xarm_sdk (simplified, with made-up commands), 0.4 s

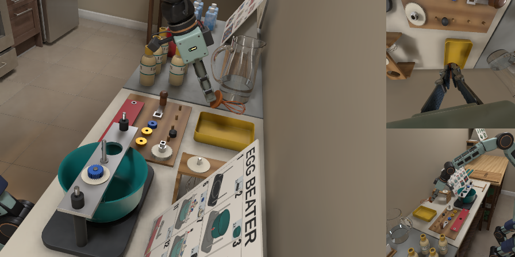R 669 260 981, 45 13 -88, -32 95 -2, 6. Base. Camera 672 -449 1380, -3 81 -59, 98 15 15
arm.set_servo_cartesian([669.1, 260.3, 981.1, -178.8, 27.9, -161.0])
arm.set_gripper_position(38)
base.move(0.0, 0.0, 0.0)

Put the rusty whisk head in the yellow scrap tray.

arm.set_servo_cartesian([687.1, 305.9, 943.7, -179.4, 41.2, -179.7])
arm.set_gripper_position(0)
